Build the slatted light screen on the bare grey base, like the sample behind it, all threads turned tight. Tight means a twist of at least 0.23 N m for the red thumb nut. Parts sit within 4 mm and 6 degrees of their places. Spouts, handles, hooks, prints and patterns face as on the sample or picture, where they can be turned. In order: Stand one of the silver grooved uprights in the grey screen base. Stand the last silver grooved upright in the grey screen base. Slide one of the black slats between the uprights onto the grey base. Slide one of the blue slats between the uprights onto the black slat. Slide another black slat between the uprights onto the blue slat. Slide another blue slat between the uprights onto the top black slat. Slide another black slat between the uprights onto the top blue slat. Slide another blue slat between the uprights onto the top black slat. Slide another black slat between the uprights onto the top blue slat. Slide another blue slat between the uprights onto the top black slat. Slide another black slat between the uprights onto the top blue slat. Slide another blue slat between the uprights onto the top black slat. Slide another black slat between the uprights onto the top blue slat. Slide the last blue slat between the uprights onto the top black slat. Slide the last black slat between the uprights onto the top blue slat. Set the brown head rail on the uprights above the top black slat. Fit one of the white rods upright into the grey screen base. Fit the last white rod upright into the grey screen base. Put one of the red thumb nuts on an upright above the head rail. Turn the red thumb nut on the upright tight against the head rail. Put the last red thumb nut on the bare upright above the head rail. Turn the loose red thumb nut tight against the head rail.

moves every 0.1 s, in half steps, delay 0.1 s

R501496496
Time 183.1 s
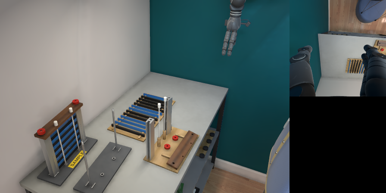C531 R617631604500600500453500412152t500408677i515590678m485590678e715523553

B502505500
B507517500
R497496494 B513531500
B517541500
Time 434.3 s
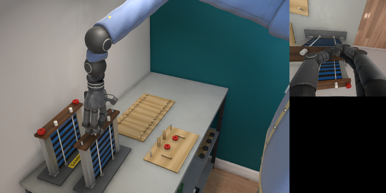C531 R444655446492599490461488409000t500488675i515498673m485514678e529525517

hold
R502500498
hold
hold
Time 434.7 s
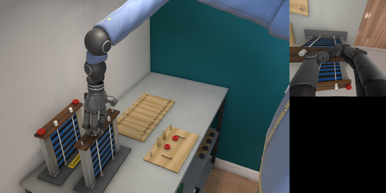C531 R444656446492599491461488409000t500488675i515498673m485514678e528526516

R502490498
R500484498
R499480496
R501482496
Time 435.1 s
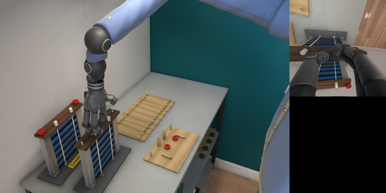C531 R444655446492599491461488409000t500488675i515498673m485514678e529525516

R501488496
hold
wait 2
Rt500520490m500469483
R502500498
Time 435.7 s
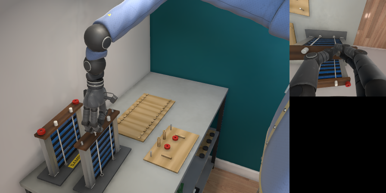C531 R444653446492599491461488409000t500488675i515498673m485514678e529524516

R502504498
R500508498
R499508496
R501508496
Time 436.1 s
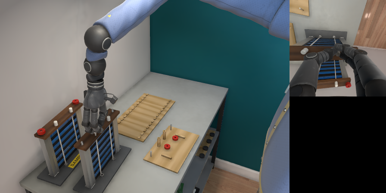C531 R444654446492599491461488409000t500488675i515498673m485514678e529525516

R502508498
R502508498
Re495504497
hold
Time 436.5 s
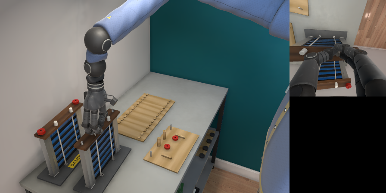C531 R444655446492599491461488409000t500488675i515498673m485514678e528526516

R502508498500500498500
hold
hold
R504500497
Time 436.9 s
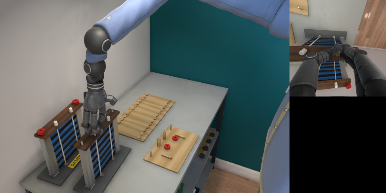C531 R444655446492599490461488409000t500488675i515498673m485514678e528525516

R504494497
R502488498
R502482498
hold
hold
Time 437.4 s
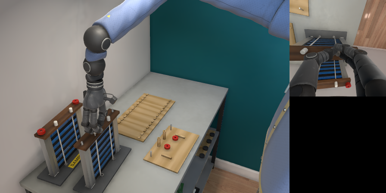C531 R444654446493599490461488409000t500488675i515498673m485514678e529524516

hold
hold
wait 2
R501496496
R499496496502500500500
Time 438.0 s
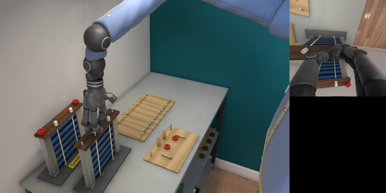C531 R444653446493599490461488409000t500488675i515498673m485514678e529524516

hold
R499498496502500498500
hold
hold
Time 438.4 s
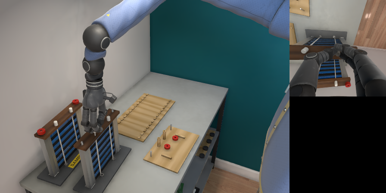C531 R444653446493599491461489408000t500488675i515498673m485514678e528524515

hold
R501502496
R501506496
R502510498
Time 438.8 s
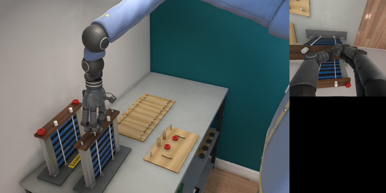C531 R444653446494599491461489408000t500488675i515498673m485514678e528524515

R500508498
R500508498
R501508496
Rt500520491m500469482
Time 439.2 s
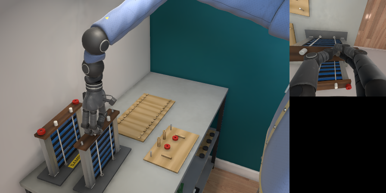C531 R444656446494599491461490408000t500488675i515498673m485514678e527526515

hold
hold
R500490498
R500484498
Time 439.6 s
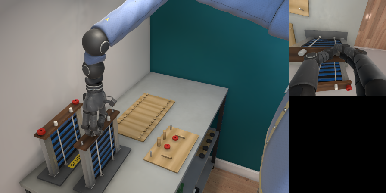C531 R444657446494599491461490408000t500488676i515498673m485514678e527526515

R502480498
R502482498
hold
R501494496
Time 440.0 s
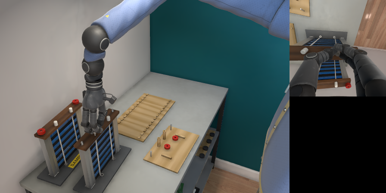C531 R444653446494599491461490408000t500487676i515498673m485514678e528524515

hold
hold
hold
hold
R500496498502500498500
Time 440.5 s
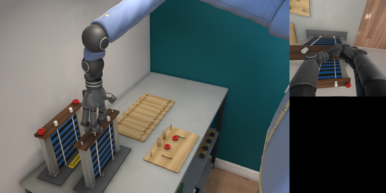C531 R444653446494599491461490408000t500487676i515498673m485514678e528524515

hold
R499498496500500498500
R501498496500500498500e492498489
Re492498489
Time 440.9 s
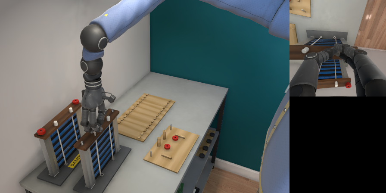C531 R444653446495600492461490408000t500487676i515498673m485513678e527524514

R499498496502500498500
hold
R501498496
hold
